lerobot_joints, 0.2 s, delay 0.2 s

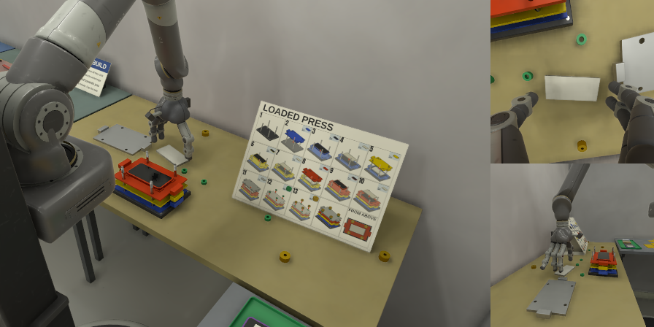R joints 2 52 12 101 -27 33 -57, 601 80 50, 1 1 -100, 33 94 1, 126, tips 0 -76 176, 30 74 178, 0 74 178, -30 122 159. Torso joints 856. Base. Camera -333 -577 794, 75 31 -58, 43 -90 7
{"j1.pos": 1.5, "j2.pos": 51.7, "j3.pos": 12.0, "j4.pos": 101.0, "j5.pos": -26.8, "j6.pos": 33.3, "j7.pos": -57.0, "grip.pos": 83, "thumb_x.pos": 0.0, "thumb_y.pos": -75.6, "thumb_z.pos": 175.7, "index_x.pos": 30.3, "index_y.pos": 73.6, "index_z.pos": 178.4, "middle_x.pos": 0.0, "middle_y.pos": 73.7, "middle_z.pos": 177.9, "ring_x.pos": -30.3, "ring_y.pos": 122.1, "ring_z.pos": 159.3, "t1.pos": 856.0, "forward.pos": 0.0, "left.pos": 0.0, "turn_left.pos": 0.0}

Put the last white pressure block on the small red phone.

{"j1.pos": 0.9, "j2.pos": 54.4, "j3.pos": 11.3, "j4.pos": 100.2, "j5.pos": -26.8, "j6.pos": 31.0, "j7.pos": -55.8, "grip.pos": 83, "thumb_x.pos": 0.0, "thumb_y.pos": -75.9, "thumb_z.pos": 175.5, "index_x.pos": 30.3, "index_y.pos": 73.5, "index_z.pos": 178.5, "middle_x.pos": 0.0, "middle_y.pos": 73.5, "middle_z.pos": 177.8, "ring_x.pos": -30.3, "ring_y.pos": 124.6, "ring_z.pos": 156.9, "t1.pos": 856.0, "forward.pos": -0.1, "left.pos": 0.0, "turn_left.pos": 0.0}
